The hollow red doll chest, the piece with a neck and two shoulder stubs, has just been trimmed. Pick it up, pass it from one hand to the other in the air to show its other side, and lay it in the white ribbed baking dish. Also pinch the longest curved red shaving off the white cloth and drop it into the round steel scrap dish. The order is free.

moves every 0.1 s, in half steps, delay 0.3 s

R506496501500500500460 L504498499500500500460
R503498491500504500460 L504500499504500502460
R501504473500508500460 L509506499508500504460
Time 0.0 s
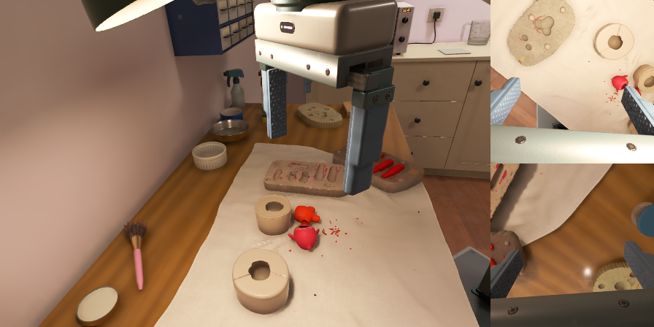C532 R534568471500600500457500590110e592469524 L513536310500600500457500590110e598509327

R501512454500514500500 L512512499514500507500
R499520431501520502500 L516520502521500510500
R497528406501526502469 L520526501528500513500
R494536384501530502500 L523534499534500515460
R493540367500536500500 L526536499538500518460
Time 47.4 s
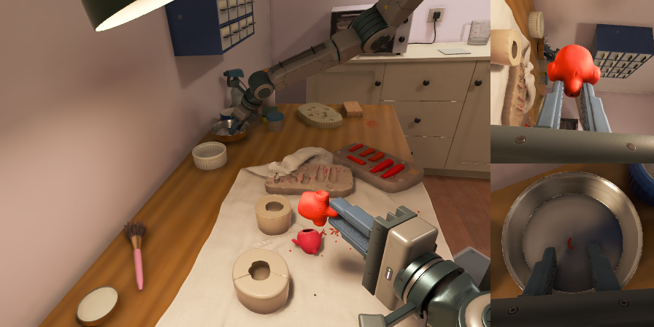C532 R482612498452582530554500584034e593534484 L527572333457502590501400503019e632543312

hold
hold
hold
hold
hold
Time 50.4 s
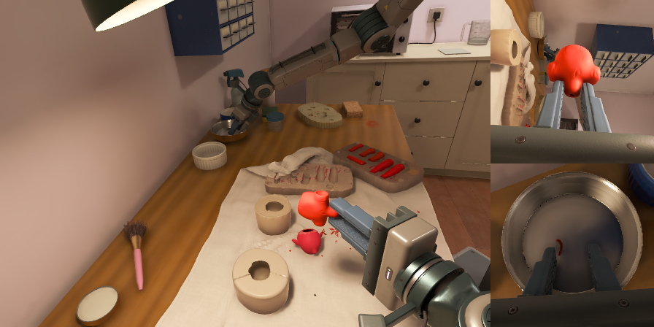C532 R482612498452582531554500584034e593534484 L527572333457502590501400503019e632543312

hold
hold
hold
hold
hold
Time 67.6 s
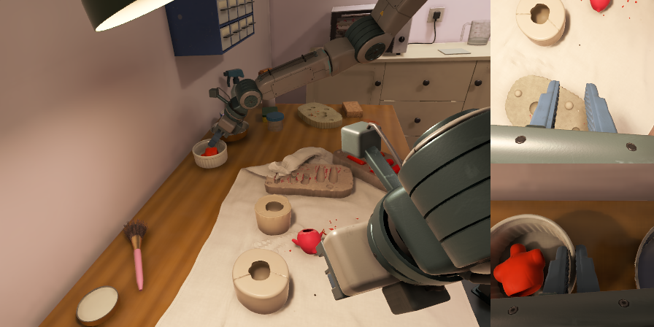C532 R463611470437577512518499598008e584538469 L524573305489588545597501523027e616530310

hold
R502500499
hold
hold
hold
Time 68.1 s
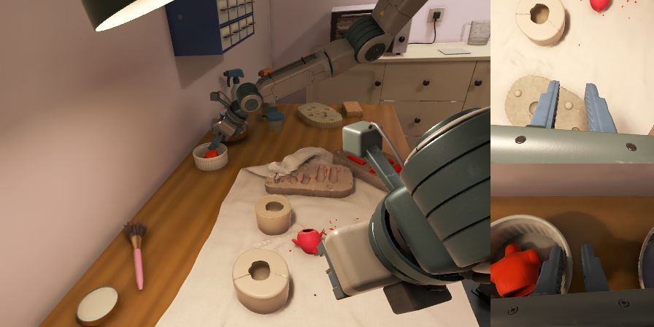C532 R463613470437577511518500598020e583538467 L524573305489588545597501523027e616530310

hold
hold
hold
hold
R503494498 L503498498
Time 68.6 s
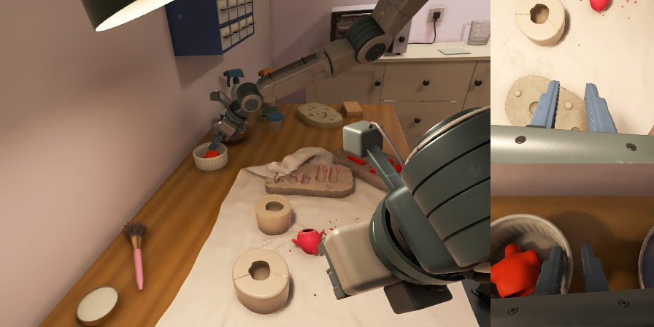C532 R464613470437577512518500598020e583538467 L524573305488588545597501523027e616530310

L502498496
hold
R502496499
hold
hold
hold
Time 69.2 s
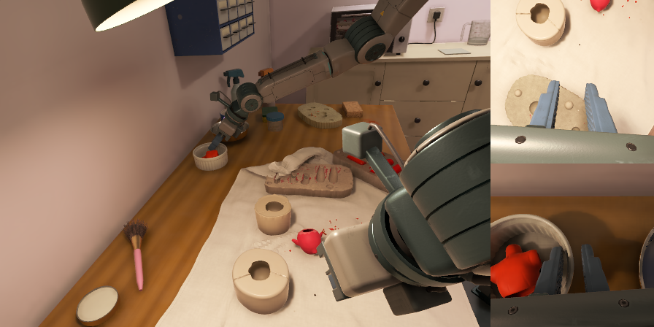C532 R464612469437577512518500598020e583538467 L524573304488588545597501523027e616530310

R508470497
R514444496
R527420487499500496500
R545416470498498489521
R570434443497494478500
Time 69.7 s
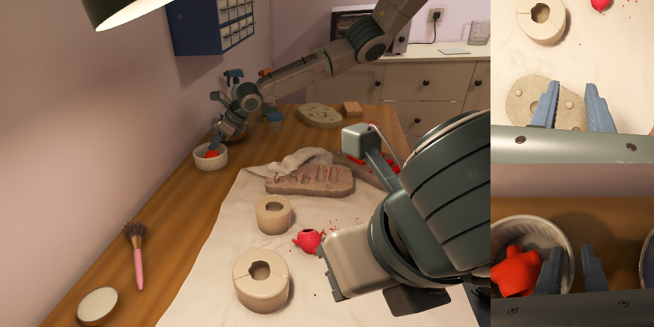C532 R464611469437577512518500598020e583538467 L524573304489588545597501523027e616530310

R592460422496492469500
R607482404496490462500
R614492397497488459500
R617496395496488457500
R617494395496488457500
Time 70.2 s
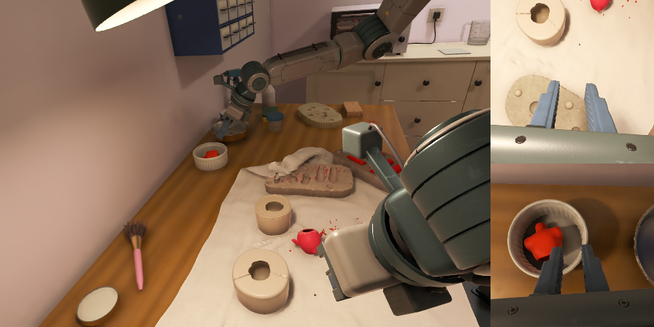C532 R475599461446584509515499599024e591538476 L524573304489588545597501523027e616530310

R617494395494488456500
R617494395496488455500
R617494395496488455500
R616492396497488456500
R605492406496490462500
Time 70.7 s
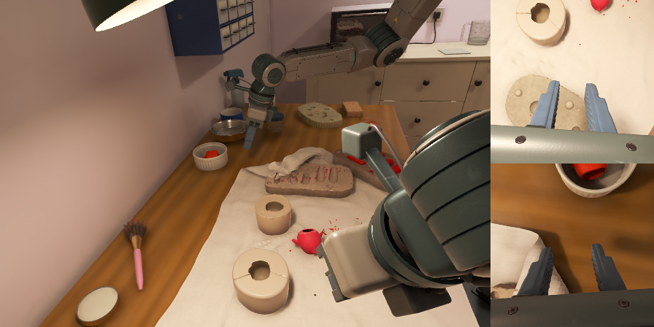C532 R496598441470595503507499600041e597543472 L524573304489588545597501523027e616530310

R588492422497492466500
R559494448
R533496471
hold
hold
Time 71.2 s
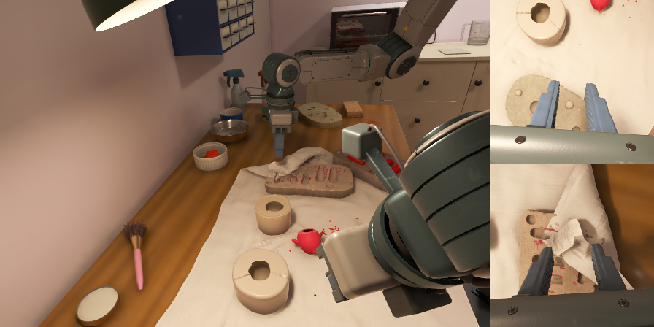C532 R516597423496600500500500600041e601549461 L524573304489588545597501523027e616530310

hold
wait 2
R499508498500492500513
R494522499500482500500
R492538498499474498500
R489550498499470498500
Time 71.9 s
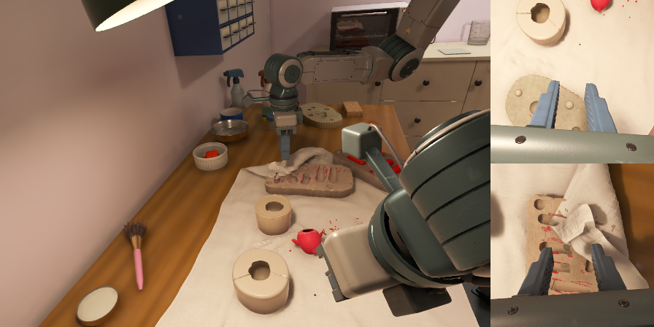C532 R519597421500600500499500600041e602550458 L524573304489588545597501523027e616530310

R492554498500476500500
R496552498500484500500
R500544500
R502536499
R503522501
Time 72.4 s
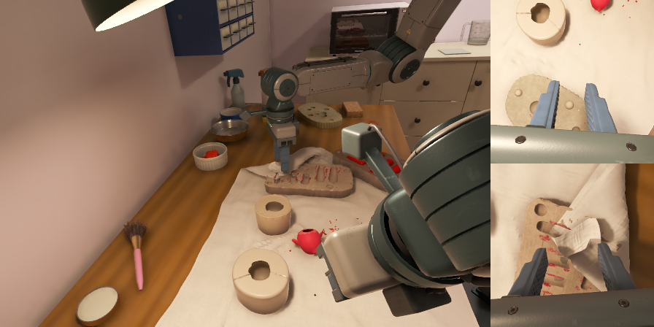C532 R517606421501600499483501599054e601550456 L524573304489588545597501523027e616530310

hold
R503502501
R504500499501500502496
hold
hold
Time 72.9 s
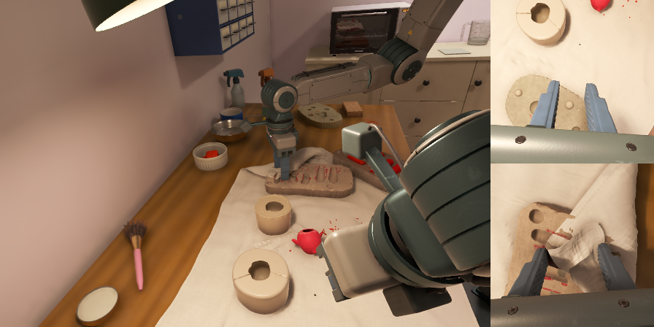C532 R517612421501600499481501598054e601551454 L524573304489588545597501523027e616530310

hold
hold
R502498499499500498496
hold
R502498499499500498496
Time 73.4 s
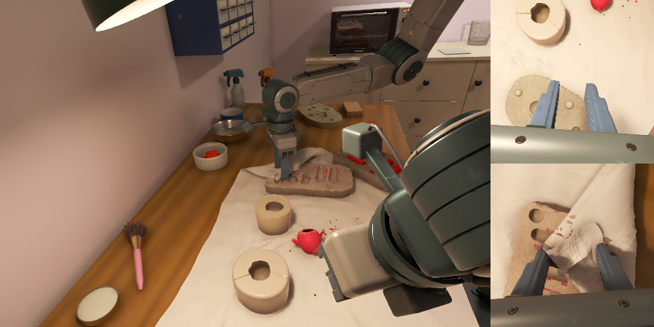C532 R517612421500600500481500598050e602551453 L524573304488588545597501523027e616530310

hold
R502500499500500500496
hold
R502500499500500500496
hold
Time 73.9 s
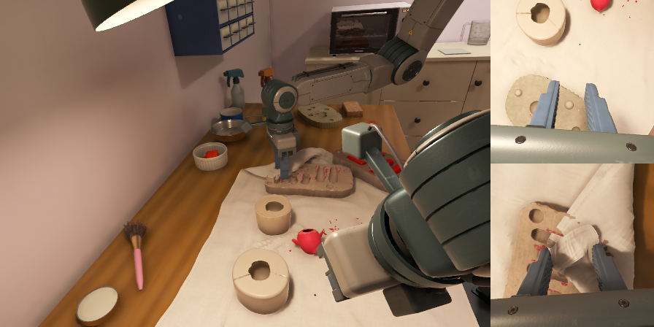C532 R517612421501600500481500598038e601551453 L524573304489588545597501523027e616530310

R503498501500500500496
hold
R503500501500500500496
hold
R503500498500500500496
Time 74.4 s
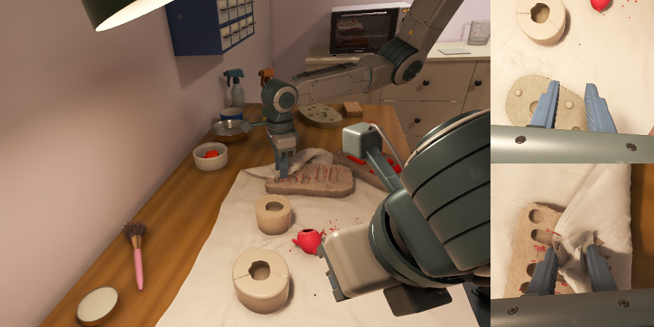C532 R517612421500600500481500598030e601551453 L524573304488588545597501523027e616530310

hold
R503498498500500500496
hold
R502498499500500500496
hold
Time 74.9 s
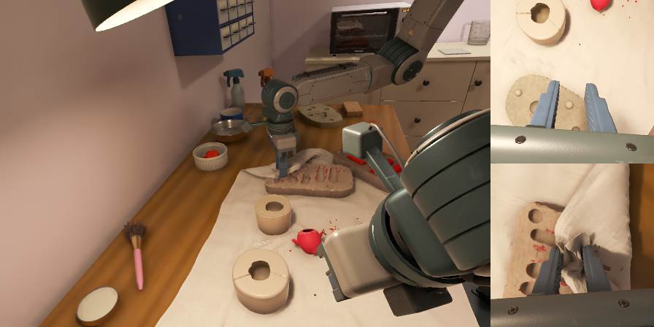C532 R517612421500600500481500598018e601551453 L524573304488588545597501523027e616530310

R502498499498500501496
hold
R502500499500500500497
hold
R502500499500500500497
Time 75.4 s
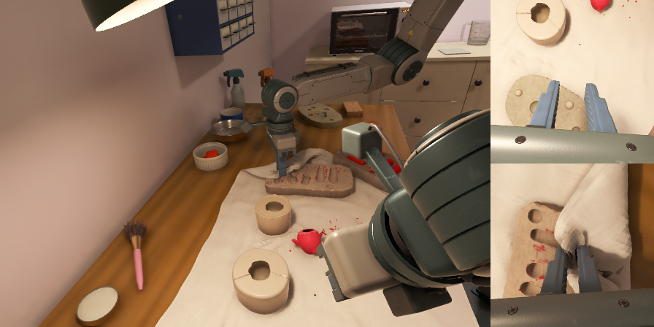C532 R517612421500600500481500598011e601551453 L524573304488588545597501523027e616530310

hold
hold
R503500501
hold
R503500501500500500506
hold
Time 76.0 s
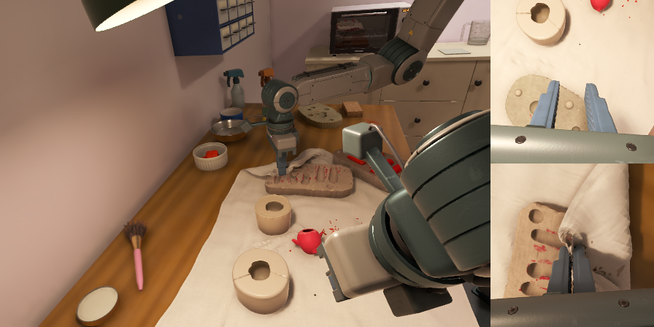C532 R517612421500600500481500598002e601551453 L524573304488588545597501523027e616530310

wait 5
R503488508
R502478518
R502466532
R499460546
R496462563
R492470575
R489484584
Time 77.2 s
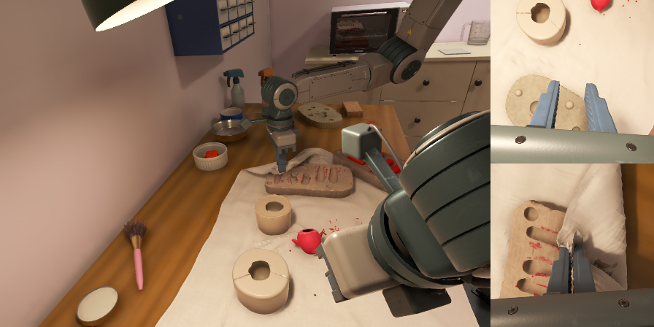C532 R517610423500600500481500598002e601550456 L524573304489588545597501523027e616530310

R486496584
R487510581
R488520575
R491526566
R492524553
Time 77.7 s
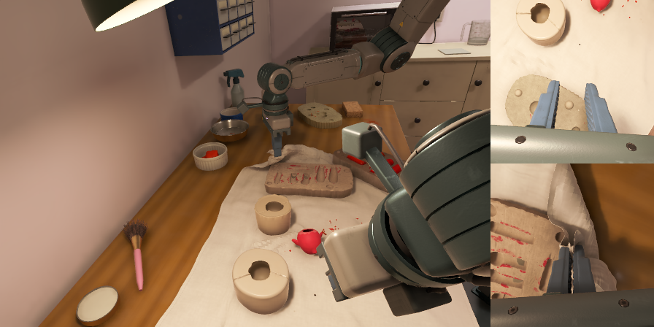C532 R515605437500600500481500598002e600545469 L524573304489588545597501523027e616530310

R494516535
R499506520
hold
hold
hold
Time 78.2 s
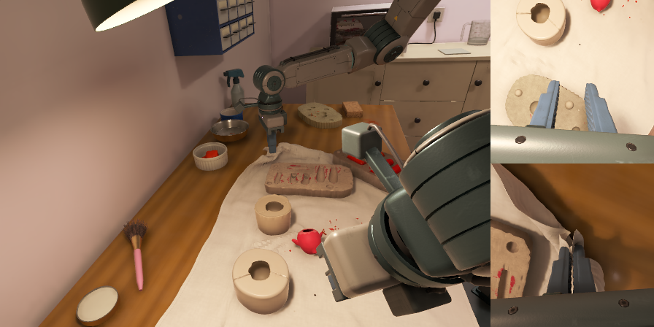C532 R513610449500600500481500598002e598542475 L524573304489588545597501523027e616530310

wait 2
R500502507
R497506517
R496514529
R494518538
R494520545
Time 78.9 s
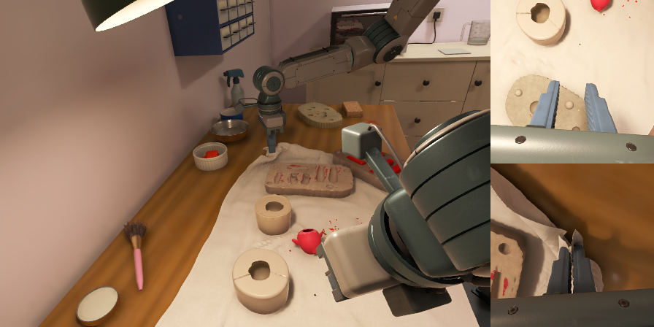C532 R512611451500600500481500598002e598541476 L524573304489588545597501523027e616530310

R492520546
R494518542
R496516534
R498510523
hold
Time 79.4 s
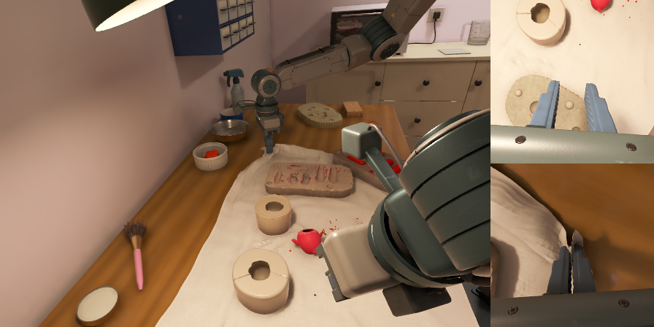C532 R511615458500600500481500598002e597540478 L524573304489588545597501523027e616530310

hold
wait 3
R501496509500500500490
R499496517500500500540
R499496520500500500540
R502498513500500500540
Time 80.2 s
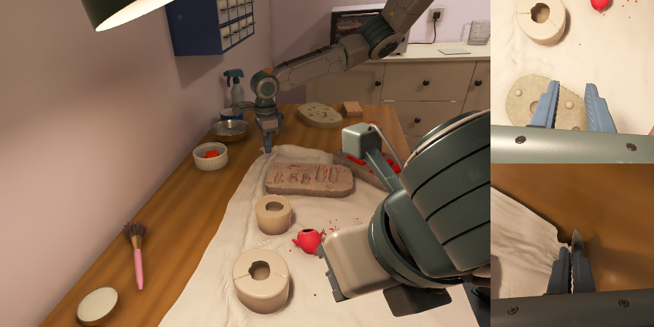C532 R510617462500600500481500598002e596539479 L524573304489588545597501523027e616530310

R502498506500500500540
R503498501500500500527
hold
R502494499
R501484504
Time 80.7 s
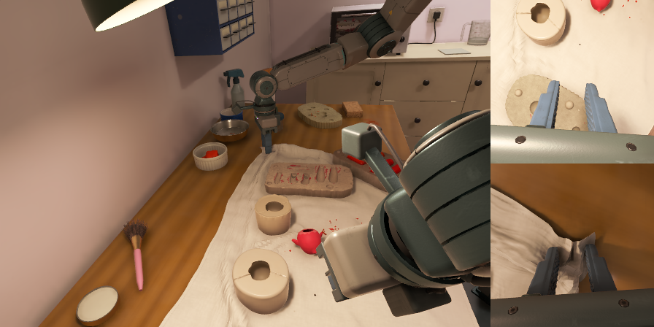C532 R510617465500600500481500598039e596538480 L524573304489588545597501523027e616530310

R501470512
R502452521
R504432524
R513408520
R521390513
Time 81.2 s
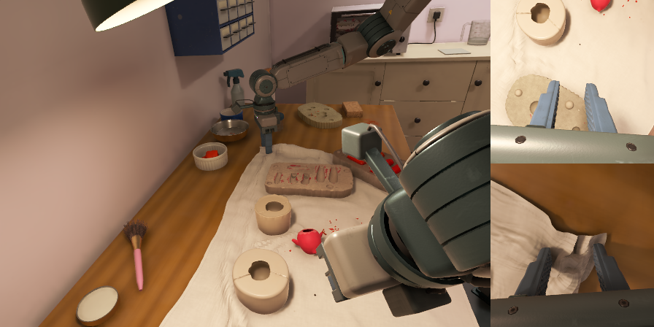C532 R509616465500600500481500598045e596537481 L524573304489588545597501523027e616530310

R528390506
R526402502
R519434499
R512462499
hold
